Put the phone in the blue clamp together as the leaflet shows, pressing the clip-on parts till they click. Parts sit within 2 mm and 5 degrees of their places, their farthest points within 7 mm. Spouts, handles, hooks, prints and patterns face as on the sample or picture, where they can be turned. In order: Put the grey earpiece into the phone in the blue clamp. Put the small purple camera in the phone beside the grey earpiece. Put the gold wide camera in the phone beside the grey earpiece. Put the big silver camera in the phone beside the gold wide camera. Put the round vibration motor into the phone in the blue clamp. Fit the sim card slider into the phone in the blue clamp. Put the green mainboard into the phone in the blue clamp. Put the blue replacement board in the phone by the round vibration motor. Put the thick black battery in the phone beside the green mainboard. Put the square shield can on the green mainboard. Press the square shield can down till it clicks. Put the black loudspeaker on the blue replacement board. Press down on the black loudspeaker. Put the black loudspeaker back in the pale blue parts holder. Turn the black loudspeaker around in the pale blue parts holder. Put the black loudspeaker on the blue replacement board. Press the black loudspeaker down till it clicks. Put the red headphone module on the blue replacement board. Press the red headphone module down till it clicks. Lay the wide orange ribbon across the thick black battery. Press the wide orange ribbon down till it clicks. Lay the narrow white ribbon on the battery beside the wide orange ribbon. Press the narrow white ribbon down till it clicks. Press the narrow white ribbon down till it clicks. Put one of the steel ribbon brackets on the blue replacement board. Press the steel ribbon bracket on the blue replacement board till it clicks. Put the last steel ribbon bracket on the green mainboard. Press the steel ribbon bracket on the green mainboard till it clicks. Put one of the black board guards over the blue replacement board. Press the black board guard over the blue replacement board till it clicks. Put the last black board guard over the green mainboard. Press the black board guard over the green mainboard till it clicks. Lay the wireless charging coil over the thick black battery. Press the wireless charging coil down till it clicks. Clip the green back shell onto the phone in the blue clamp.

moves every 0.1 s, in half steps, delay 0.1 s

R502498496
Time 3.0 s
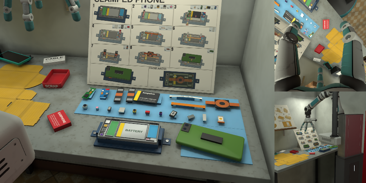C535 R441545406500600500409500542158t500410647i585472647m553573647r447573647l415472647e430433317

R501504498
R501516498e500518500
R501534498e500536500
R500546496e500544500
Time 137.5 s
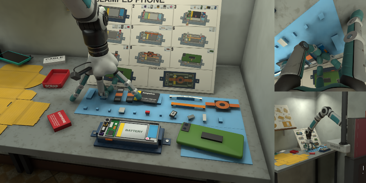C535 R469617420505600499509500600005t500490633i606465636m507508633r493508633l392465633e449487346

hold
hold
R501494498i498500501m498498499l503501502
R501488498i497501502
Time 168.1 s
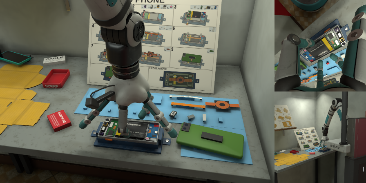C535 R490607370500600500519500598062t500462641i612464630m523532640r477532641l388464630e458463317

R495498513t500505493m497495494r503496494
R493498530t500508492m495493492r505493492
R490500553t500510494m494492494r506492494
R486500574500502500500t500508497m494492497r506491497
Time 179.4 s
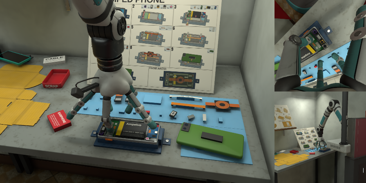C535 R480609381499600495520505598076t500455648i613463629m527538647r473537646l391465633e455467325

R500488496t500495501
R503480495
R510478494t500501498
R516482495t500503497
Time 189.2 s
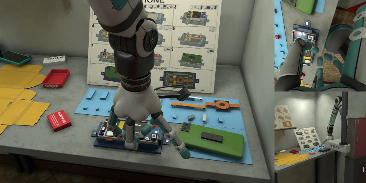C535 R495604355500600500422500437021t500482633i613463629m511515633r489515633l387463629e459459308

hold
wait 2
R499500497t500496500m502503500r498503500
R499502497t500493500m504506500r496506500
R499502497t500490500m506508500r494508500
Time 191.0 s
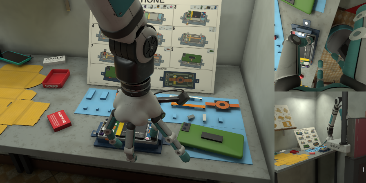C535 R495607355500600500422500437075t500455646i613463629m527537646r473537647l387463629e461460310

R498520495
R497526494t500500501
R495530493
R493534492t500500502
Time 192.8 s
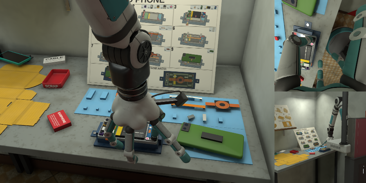C535 R496608355504600504422506438078t500451649i613463629m527537646r473537647l387463629e460460309

R497488496t500501501
R496482498t500503500
R493480505t500502498
R490484510t500502497
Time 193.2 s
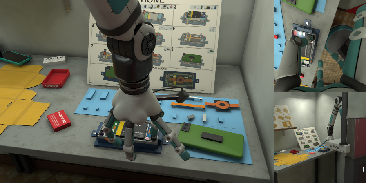C535 R495605356500600501422501437076t500453649i613463629m527537646r473537647l387463629e459459308

R492492507
hold
hold
hold
hold
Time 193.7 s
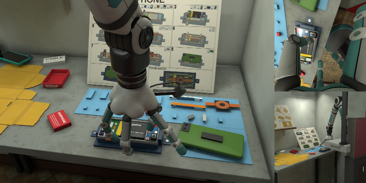C535 R494604357500600500422500437076t500454647i613463629m527537646r473537647l387463629e458459308

R511500506501502498500
R523500517503506499500
R541502529503512499500
R553504537504514497500
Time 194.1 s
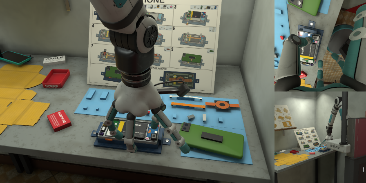C535 R497604360500600501420501440076t500454647i613463629m527537646r473537647l387463629e459460309

R551504536505514498500
R542502531504512500500
R528504519503508499500
R515510510
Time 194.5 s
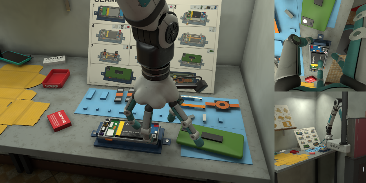C535 R508605368501600503414503448076t500454647i613463629m527537646r473537647l387463629e466465314

R505510503
R501508498
R500506500
R500504500
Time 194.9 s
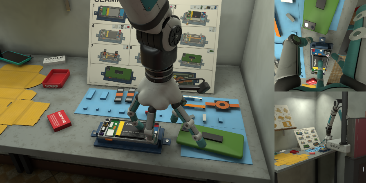C535 R508607368501600504414503449076t500454647i613463629m527537646r473537647l387463629e467466315

R501502503
R501500503
hold
R500498500
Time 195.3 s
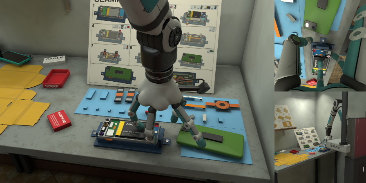C535 R509608369501600504414503449076t500454647i613463629m527537646r473537647l387463629e467466316

hold
hold
hold
R499492497
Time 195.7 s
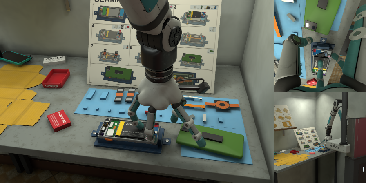C535 R509608369502600504414503449076t500454647i613463629m527537646r473537647l387463629e467466316

R497486494
R488486484
R475492475
R463494467497502501500
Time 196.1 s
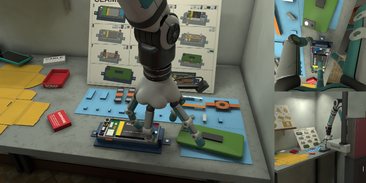C535 R507606367502600504414503449076t500454647i613463629m527537646r473537647l387463629e466465315

R456494463496502503500
R455494460496500503500
R457494461
R465496468497500501500
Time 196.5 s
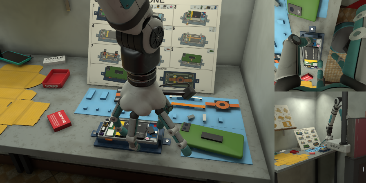C535 R498605360501600502414501449076t500454647i613463629m527537646r473537647l387463629e461461311

R474498477497500501500
R487498486
hold
hold
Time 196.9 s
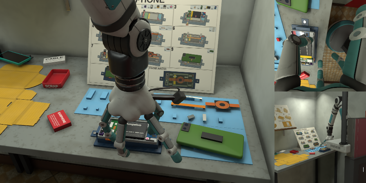C535 R493604356500600500414501449076t500454647i613463629m527537646r473537647l387463629e458458308

hold
hold
R503498504499502502500t500504498m498498499r502497498
R508498511499506502500t500507494m496495495r504494494
R512500516500510500500t500510490m495492491r506492490
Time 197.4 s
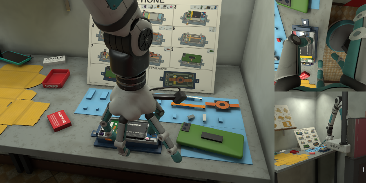C535 R494604357499600500413499451069t500458644i613463629m525535645r475534645l387463629e459459309

R516500517500512500500t500510488m494491488r506491488
R518500521499512502500t500510492m494491491r506491492
R519500524499514502500t500509496m494492495r506491496
R518500521500514500500m494491498r506491498
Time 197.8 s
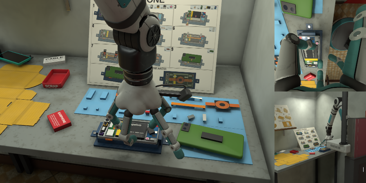C535 R497605361499600499409499458046t500470633i613463629m518525634r482525634l387463629e460461311

R516500520500514500500m496495499r504495499
R516500520502512501500t500502499m497496499r504495499
R517500523502512501500t500504500m497496500
R516500520499512502500t500506500
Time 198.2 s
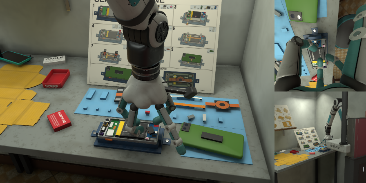C535 R501605367498600500405498468029t500475633i613463629m513518632r488517632l387463629e463464315

R516498520499512502500t500506497i498501502m498497498r502497498l502501502
R513498514500510500500t500501500i500501500m499499500r501500500l500499500
R509500509500508500500t500501500m499499500r501500500l500499500
R504500505t500505497i497501502m496495497r503496497l503501503
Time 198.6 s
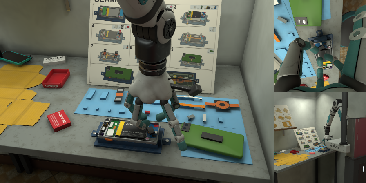C535 R504605370497600499403497475023t500480632i612464630m511515632r489515632l387463629e465466317

Rt500500501i501499499m500500501r499500501l500501500
Rt500499501r499501501
Rm502503502
hold
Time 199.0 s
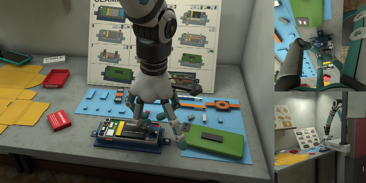C535 R504605371497600499403497476023t500480632i613463629m511515633r489515632l388464629e465466317

hold
R501498498501520498500t500497500m502503500r498503500
R501498498501540498500
R499498497498554499500
R500500496498562499500
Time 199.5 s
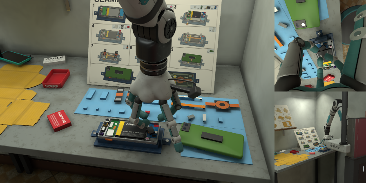C535 R504605371498600500400498490027t500478632i613463629m512517633r487517632l387464629e465466317

R502500496499566497500
R502500496501566498500
R500500496500564500500
R500500496498564499500
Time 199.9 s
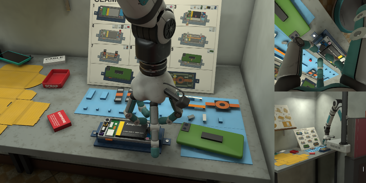C535 R504606370499600500410499543029t500477632i613463629m513518633r487518632l387464629e465466317

R499500497498566499500
R499500497501566498500
R502500496501566498500
R502498496500564500500
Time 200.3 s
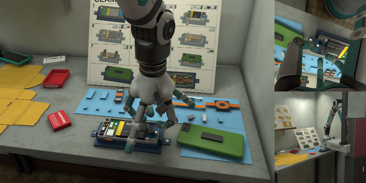C535 R504606370499600500436500577029t500477632i613463629m513518633r487518632l387464629e465466317

R501498498500556500500
R501500498500544500500
R499500497500524500500
hold
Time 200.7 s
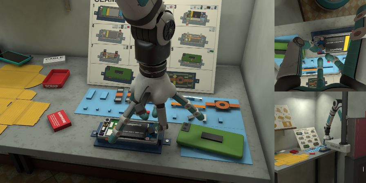C535 R505606370500600500472500596029t500477632i613463629m513518633r487518632l387464629e465466317

hold
R501498498
hold
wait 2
R495512497504496500500
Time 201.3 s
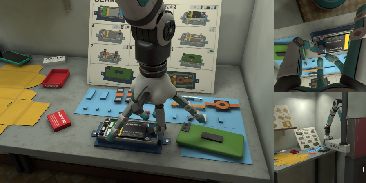C535 R505606370500600500475500597029t500477632i613463629m513518633r487518632l387464629e465466317

R491526495506494501500
R494528494504494500500
R497522496
R498512499
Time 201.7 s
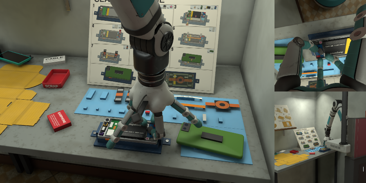C535 R503612369499600503472497596029t500477632i613463629m513518633r487518632l387464629e467468319

R498504499502500501500
R499498497
Rr500500501
Rt500502500m499498500r501499501
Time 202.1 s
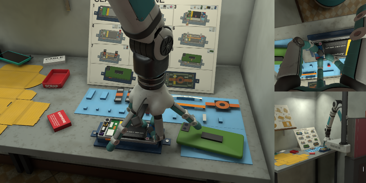C535 R503612369499600504472496596029t500477632i613463629m513518633r487518632l387464629e467468319

Rt500505500m497496500r503496500
Rm497496500r503496500
Rt500502500m499498500r501498500
Rt500502499i497501503m499498499r501498499l502500502
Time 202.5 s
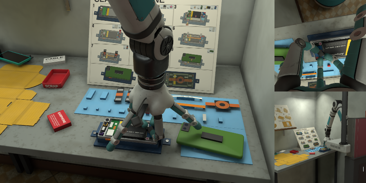C535 R503612370499600504472496596022t500481633i613463629m511515633r489515633l387464629e467468319

Ri495502505m499498498l505501504
Ri494502505m498498498l506502505
Ri495502505l506502505
Rl505502504
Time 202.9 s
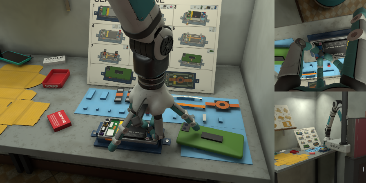C535 R503612370499600504472496596021t500482632i608465633m511515633r489515633l392465633e467468319

Ri496502503l505501504
Ri498501501r502499499l504501503
hold
Ri498501501
R501494498
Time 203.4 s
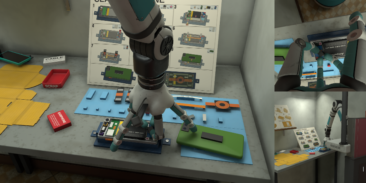C535 R503612370499600504472496596021t500482632i604466636m511515633r489515633l398467638e467468319

R501490498
R499488497
hold
hold
